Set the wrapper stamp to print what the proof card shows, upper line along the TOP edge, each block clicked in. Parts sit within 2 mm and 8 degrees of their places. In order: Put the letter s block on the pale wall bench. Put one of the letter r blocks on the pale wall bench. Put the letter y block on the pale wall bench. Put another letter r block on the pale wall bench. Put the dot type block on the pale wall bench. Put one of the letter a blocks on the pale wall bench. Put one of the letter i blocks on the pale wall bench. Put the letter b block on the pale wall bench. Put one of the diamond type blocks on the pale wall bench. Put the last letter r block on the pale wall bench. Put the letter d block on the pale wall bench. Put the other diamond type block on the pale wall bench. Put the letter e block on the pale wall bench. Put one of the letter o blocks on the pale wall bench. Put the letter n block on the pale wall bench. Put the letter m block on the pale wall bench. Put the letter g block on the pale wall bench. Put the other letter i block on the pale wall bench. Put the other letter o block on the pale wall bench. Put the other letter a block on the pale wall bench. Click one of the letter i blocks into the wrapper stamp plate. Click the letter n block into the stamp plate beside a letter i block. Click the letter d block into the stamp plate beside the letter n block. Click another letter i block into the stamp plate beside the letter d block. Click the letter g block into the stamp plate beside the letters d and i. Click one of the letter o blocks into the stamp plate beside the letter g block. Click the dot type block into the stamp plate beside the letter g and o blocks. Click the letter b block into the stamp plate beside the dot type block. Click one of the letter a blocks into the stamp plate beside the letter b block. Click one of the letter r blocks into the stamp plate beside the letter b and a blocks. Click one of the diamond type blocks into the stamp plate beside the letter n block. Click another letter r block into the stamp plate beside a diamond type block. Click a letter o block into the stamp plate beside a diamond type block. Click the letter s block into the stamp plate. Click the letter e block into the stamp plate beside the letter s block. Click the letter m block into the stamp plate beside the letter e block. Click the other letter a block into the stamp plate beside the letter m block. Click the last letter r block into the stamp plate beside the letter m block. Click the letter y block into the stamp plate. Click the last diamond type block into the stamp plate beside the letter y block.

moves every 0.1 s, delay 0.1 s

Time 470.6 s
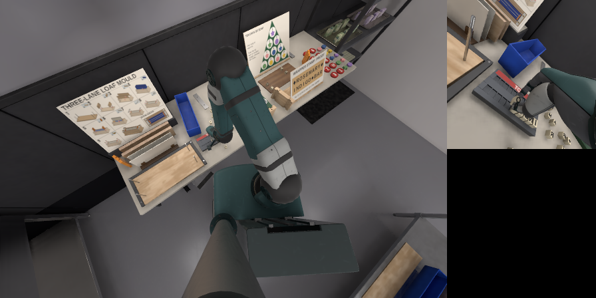C568 R483707351499600499446500584004t515534624i516560625m507545562e503567329 E497568

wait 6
R500503499501499500500
R500506498502498500500
R500508498502498500500
R500509499
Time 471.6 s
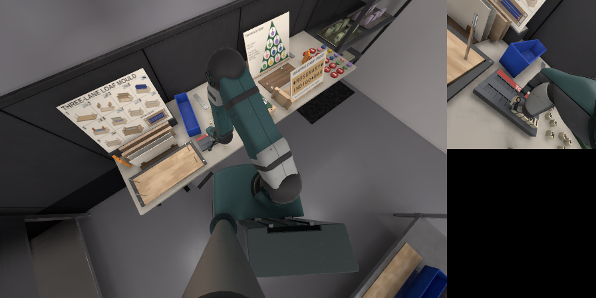C568 R483709350499600501445499583004t515534624i516560625m507545562e502569330 E497568

R500508500
R501506500
R501504500
R500504500
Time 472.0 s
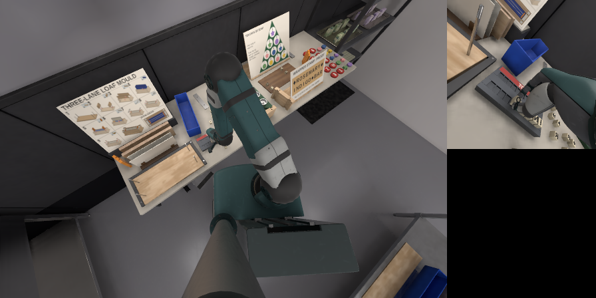C568 R483712350499600502444498583004t515534624i516560625m507545562e501572331 E497568

hold
hold
hold
hold
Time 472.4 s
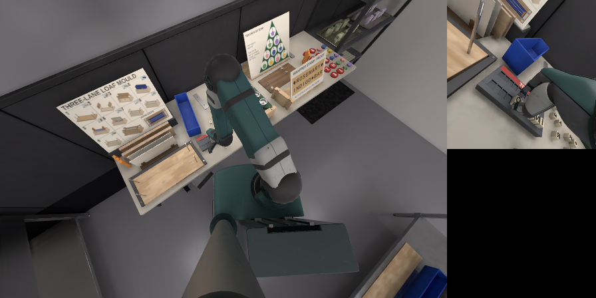C568 R483713350499600502444498583004t515534624i516560625m507545562e501573331 E497568

hold
R500501500
R501502500
R501504500
R500506500
R500507500
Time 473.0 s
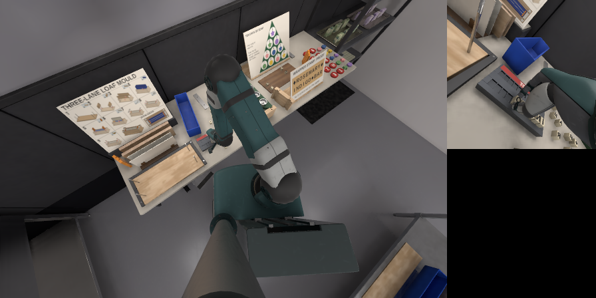C568 R483714351499600502444498583004t515534624i516560625m507545562e500574332 E497568

R500509500
R500509500
R500509500
hold
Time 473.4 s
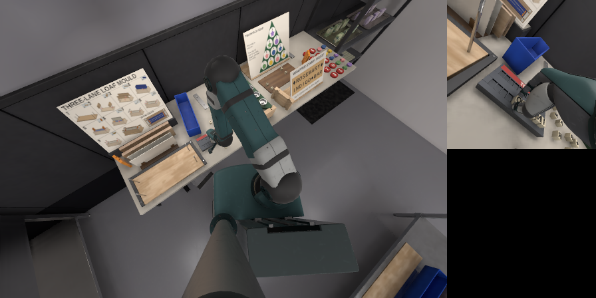C568 R482715351498600502444497583004t515533624i516559625m507545562e500575333 E497568

hold
R500505499
R500502499
R500500500
R501499500
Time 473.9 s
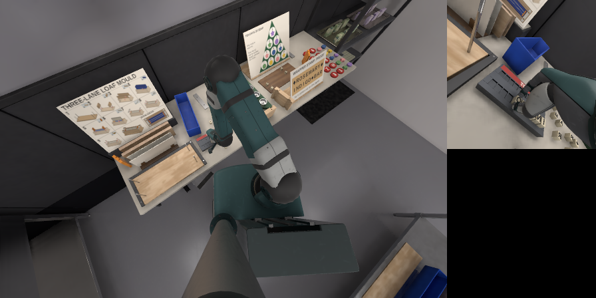C568 R483714350499600502444498583004t515533624i516560625m507545562e500574332 E497568

R500499499
R500499499
hold
hold
hold
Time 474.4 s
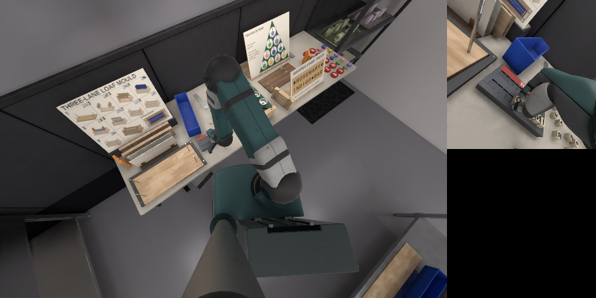C568 R483714350499600502444498583004t515533624i516560625m507545562e500574331 E497568

Rt502516495i503484494
Rt499500500i500499500
Rt500498500i500502500
Rt500496500i499504500
Rt501493500i500506500m500500502
Rt500494500i500506499m500497504
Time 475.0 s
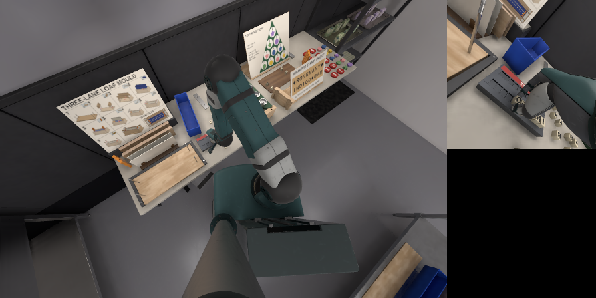C568 R483714350499600502444498583013t515528624i515566625m507545563e500574331 E497568

Ri500504500m500500506
Rm499500506
R500495501m499500506
R500486501i500499500m500499505
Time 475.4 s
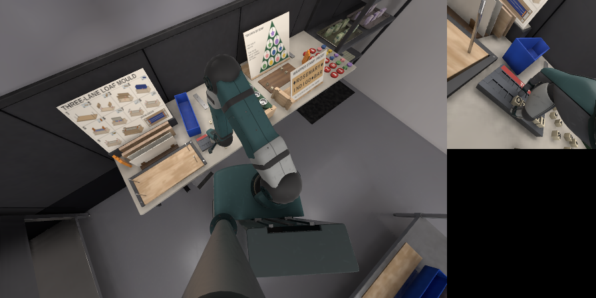C568 R483712350499600502444498583016t515525624i515569625m506543571e501573331 E497568

R500477505500501500500i500499500
R499473513499502500500m500500502
R497478526499504500500m500501502
R496489539499506501500
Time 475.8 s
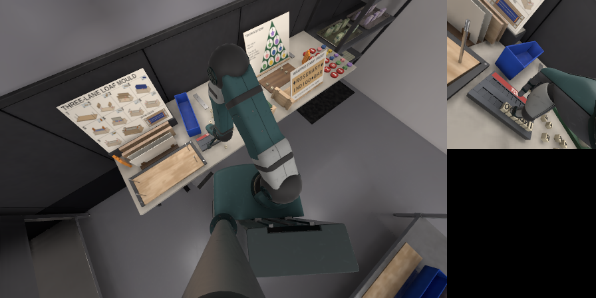C568 R482702359498600501448499585016t515525624i515568625m506543574e505563328 E497568

R496499547499507501500
R495503549499507501500
R496504545499506501500
R497504538499505501500
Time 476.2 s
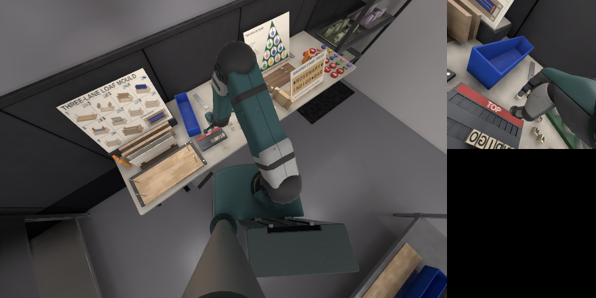C568 R479704376497600499456500590016t515525624i515568625m507544574e509566332 E497568

R498506530500504501500
R499508522
R500509515500502500500
R500509509
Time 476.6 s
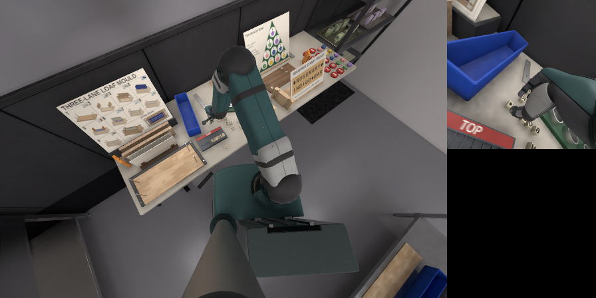C568 R478707386496600498460500591016t515525624i515568625m507544574e509572335 E497568

R500508504
R501508501
R500505501
R500502501
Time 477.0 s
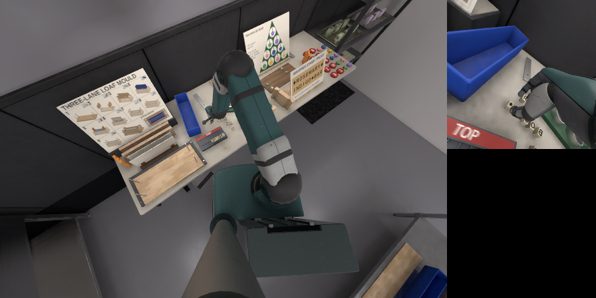C568 R478710388496600498460500592016t515525624i515568625m507544574e509575337 E497568

hold
hold
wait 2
R500507499t500501500i500498499
R500514499t501507499i501492498m500500498
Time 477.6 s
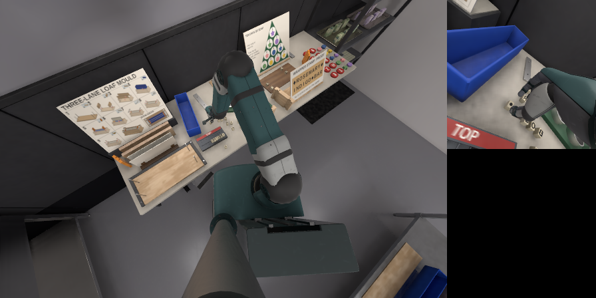C568 R478712388496600498460500592015t515526624i515567625m507544574e508576338 E497568

R500514500t500502500i500497500m499500500
R500512500t501508498i501492498m500500498
R500509500t499497501i499504501m500500501
R500507500
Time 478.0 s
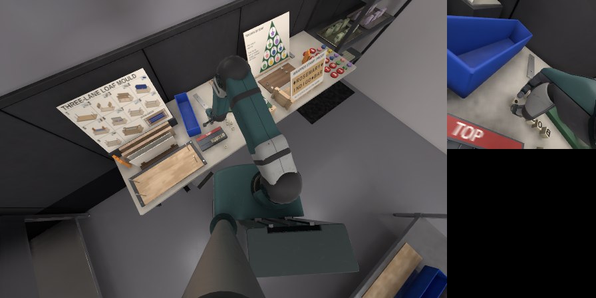C568 R478717388496600498460500592007t516531623i516562624m506544573e508581339 E497568

Ri499507502
Ri500503501
Rt500499500i500501500
hold
hold
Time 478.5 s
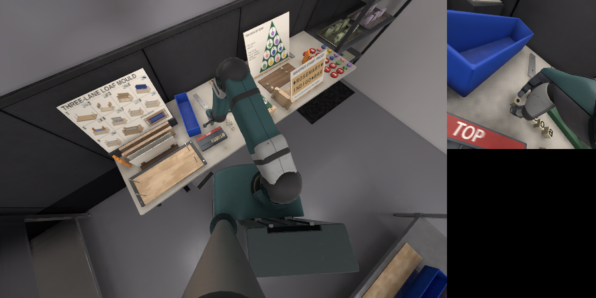C568 R478718388496600498460500592015t515526624i515568625m506544574e507581339 E497568

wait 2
Rt500505500i500496500
hold
Ri500496500
Rt500504500i500495500
Rt500504500
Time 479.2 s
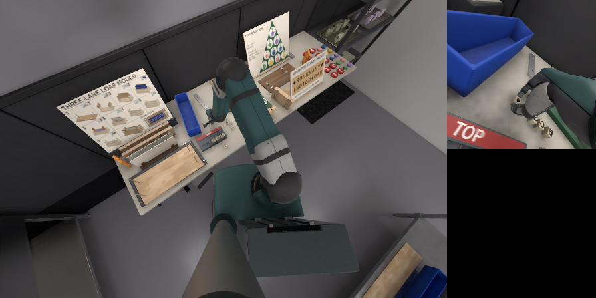C568 R478718388496600498460500592008t515531624i516564625m506544574e507581339 E497568

Rt500504500i500495500
Rt501505498i501494498
Rt502517494i503482493m500500497
Rt503528488i505473487
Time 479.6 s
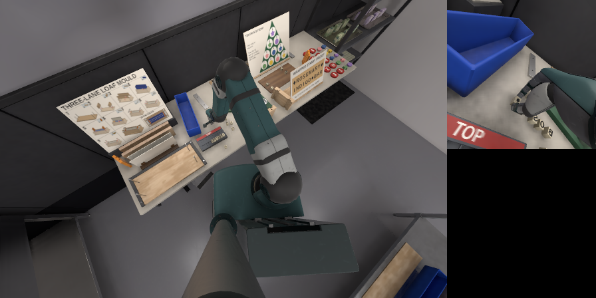C568 R478718388496600498460500592005t515532624i515561626m506544574e507581339 E497568

Rt504530486i506472486m500500497
R500494500t504531486i506471486m500500497
R500484500i505471486m500500497
R501475494m500500497
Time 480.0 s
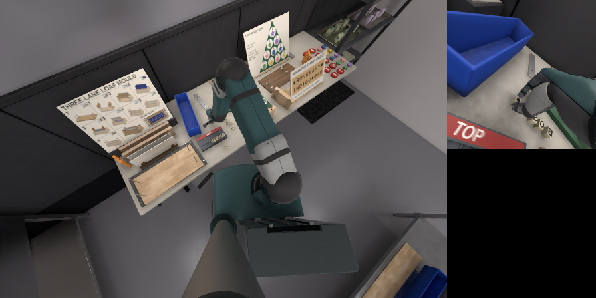C568 R478716388496600498460500592003t515534624i516560625m507544570e508579338 E497568

R501469483500499500500m500500497
R500471469500497500500
R500480456500496500500t503529487m500500497
R501489449499495500500
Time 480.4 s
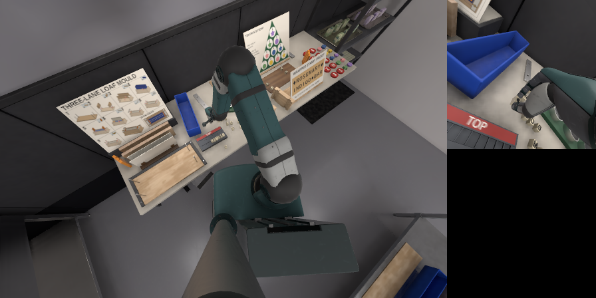C568 R479704378496600499457499590003t515534624i516560625m507544567e508566331 E497568

R500493447499495500500m500500497
R500495452499495501500
R500498459499495500500
R499503469499496500500t504529487m500501498
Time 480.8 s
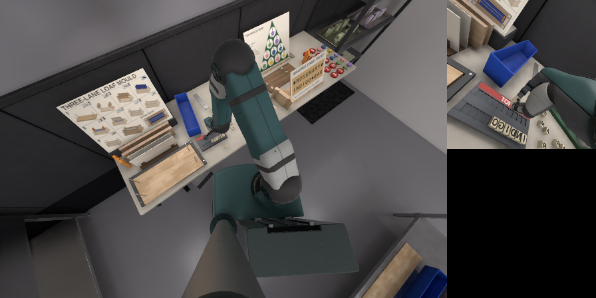C568 R480701357496600498451500587003t515534624i516560625m507544564e505561325 E497568

R499509479499497500500
R499512487
R499512494
R499510498
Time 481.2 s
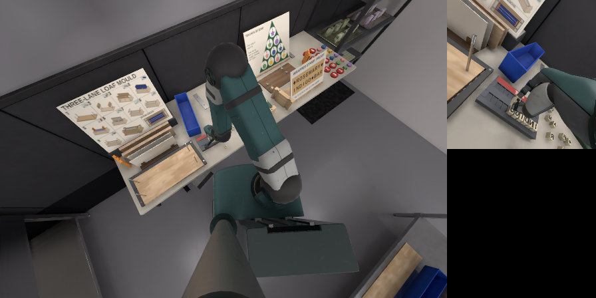C568 R480704349496600497447500585004t515534624i516560625m507545562e502564326 E497568

R499507500
R500505500
hold
hold
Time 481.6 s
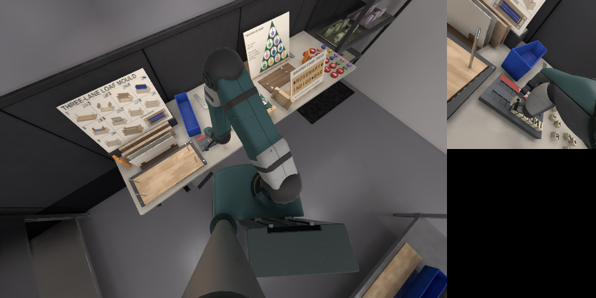C568 R479707348496600497447501585004t515534624i516560625m507545562e501567327 E497568

hold
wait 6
R501503499501501502500
R502506498502503503500
R501509498501502503500t505529487
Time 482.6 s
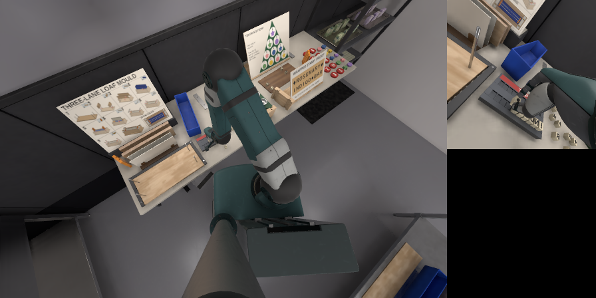C568 R480708348494600498448499586004t515534624i516560625m507545562e500569328 E497568

R500510499
R500508500
R500506501
R501505500
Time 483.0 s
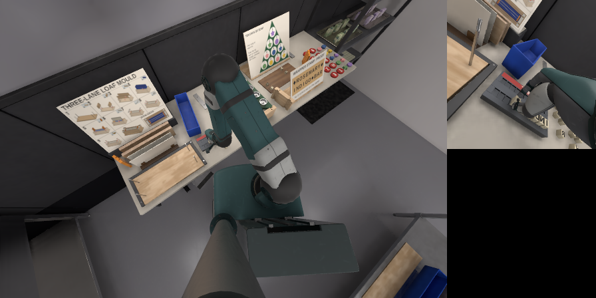C568 R480712348492600499450497586004t515534624i516560625m507545562e499573330 E497568

R501504500
hold
hold
hold
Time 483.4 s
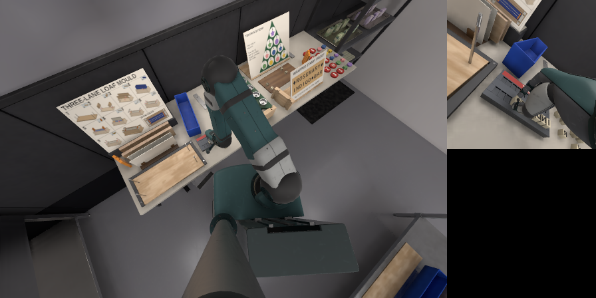C568 R480713348492600499450497586004t515534624i516560625m507545562e499574330 E497568

hold
hold
R500500499
R499502499
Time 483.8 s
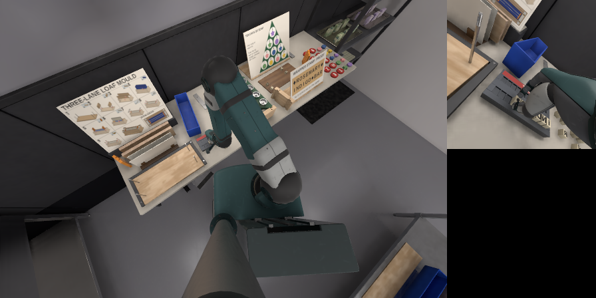C568 R480713348492600499450497586004t515534624i516560625m507545562e499574330 E497568

R500504500
R500506500
R500508500
R500509500
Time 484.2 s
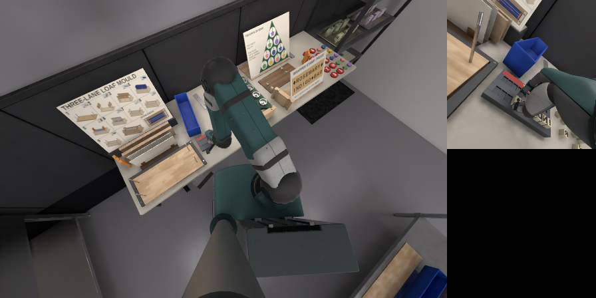C568 R479714348492600499450497586004t515534624i516560625m507545562e498575331 E497568

R500509500
R500510500
hold
R500509500
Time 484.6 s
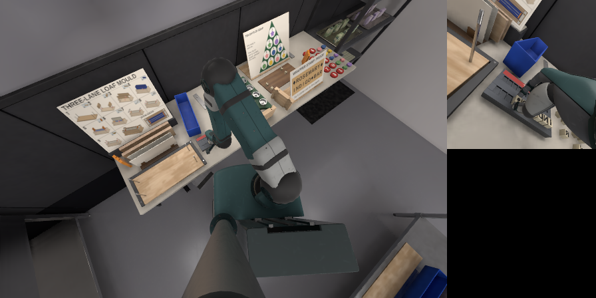C568 R479714349492600499450496586004t515534623i516560625m507545562e498575331 E497568

R500506500
R500502500
R500500500
R500499500
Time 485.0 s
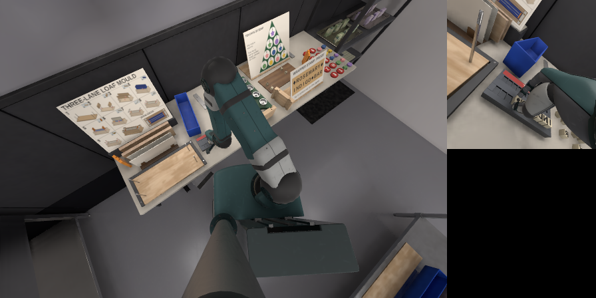C568 R480714348492600499450497586004t515534623i516560625m507545562e498574330 E497568

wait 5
Rt501516495i502484494
Rt500501500i500499500
Rt500498500i500502500
Rt500496500i500504500
R500500500t500493500i500506500m500500502
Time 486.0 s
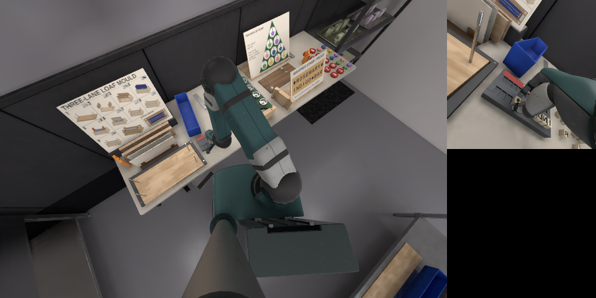C568 R480714348492600499450497586007t515532624i516562625m507545562e498574330 E497568

Rt501493500i500507500m500497504
Rt501496500i500504500m500500507
Rt500499500m500500506
R500494500m500500506
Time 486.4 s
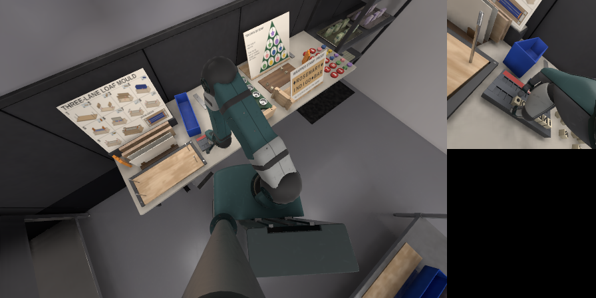C568 R479714348492600498450497586016t515525624i516569625m507544568e498574330 E497568

R500484500m499499505
R503475504500501500500m499500502
R508470513500504500500m500500502
R514475525499507499500m500500502
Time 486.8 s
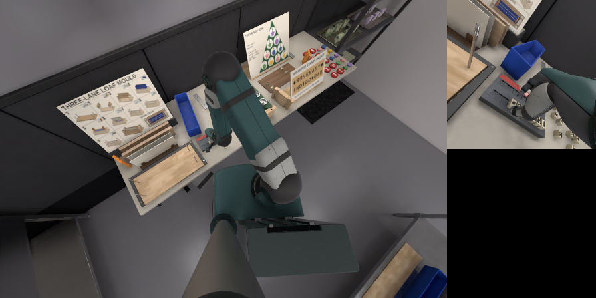C568 R481704351492600499452497588016t515525624i516569625m506544572e503564327 E497568

R520486538499509499500
R524496546500511499500
R526501548500511500500
R526502547499510499500
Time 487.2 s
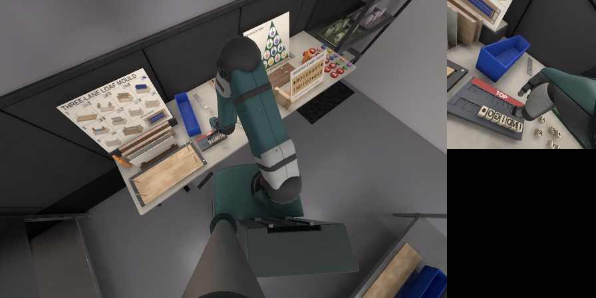C568 R488701366492600499464498593015t515525624i516569625m506543574e513562331 E497568

R527503547499510499500
R526505545500509500500
R523506540501507500500
R519508532500505499500
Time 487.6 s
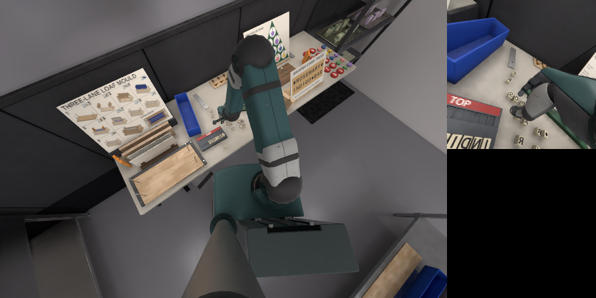C568 R498702386493600499477500597015t515525624i516569625m506543574e521566337 E497568

R514510522500504500500
R510511514
R506511509501501500500
R504511505500501500500
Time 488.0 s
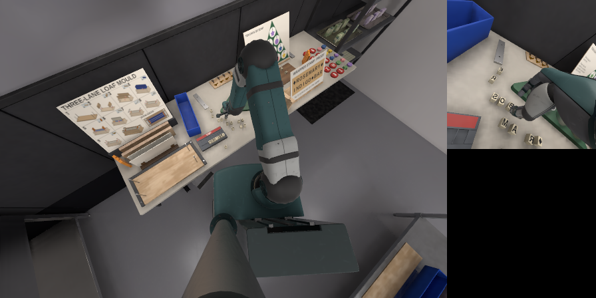C568 R503708395493600499482500598015t515525624i516569625m506543574e523572341 E497568

R502508502
R501506500
hold
hold
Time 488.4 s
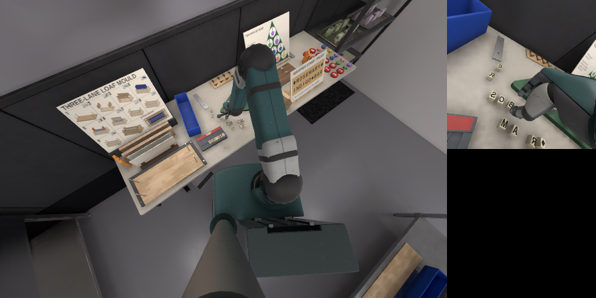C568 R504710396493600499483500599015t515525624i516569625m506543574e523574342 E497568

hold
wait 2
R500507500t501502500i500498500
R500513500t501508498i501492498m500500498
R500514501t501503500i500497500m500500499
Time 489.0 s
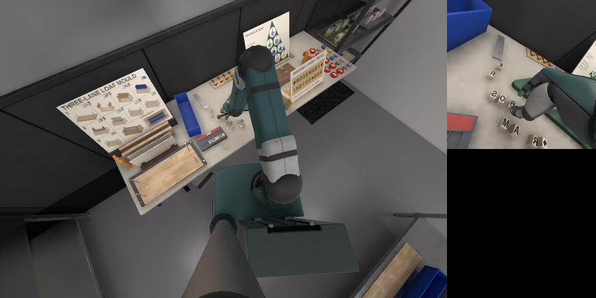C568 R504713396493600499483500599012t515528624i516566625m506543574e523577343 E497568

R500512501t500498500i499501500m500500501
R501510499t499496501m500500501
R501506500
R500503500
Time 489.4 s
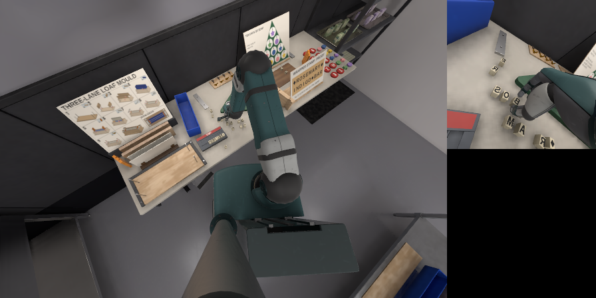C568 R504717396493600499483500599013t515527624i515567625m506543574e523581345 E497568

R500501500
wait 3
Rt500505500i500496500
hold
hold
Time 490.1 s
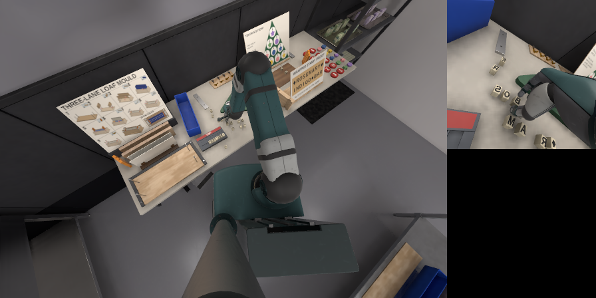C568 R504718396493600499483500599009t515529624i515565625m506543574e523581345 E497568

Rt500504500i500496500
Ri500496500
Rt500503500i500496500
Rt501505498i501495498
Rt502517494i503483494m500500497
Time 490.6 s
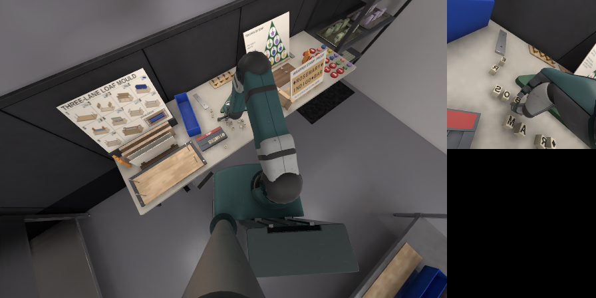C568 R504718396493600499483500599006t515532624i515562626m506543574e523581345 E497568

Rt503528488i505473487
Rt503529487i505472486m500500497
R500495500t503529487i505471486m500500497
R500485500m500500497
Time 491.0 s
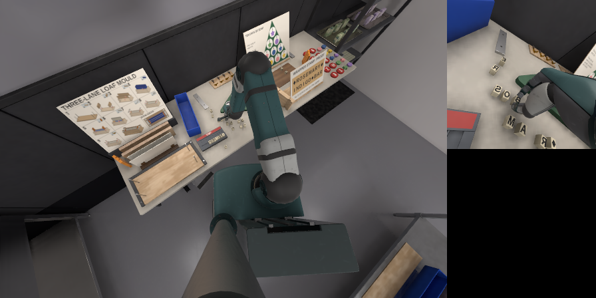C568 R504717396493600499483500599003t515534623i517560625m506543571e523580345 E497568

R498475496500499500500m500500497
R494467489500498500500m500500497
R487469478500495500500
R479479465500493499500m500500497
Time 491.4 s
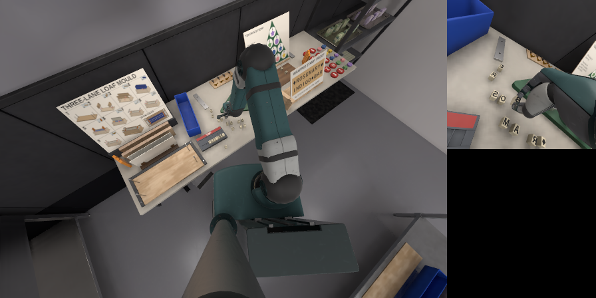C568 R501704391493600499479500598003t515534623i516560625m506544567e522568339 E497568

R475488458500491499500
R473492456500490500500t504529487m500500497
R472494455500490500500
R472495455499489500500
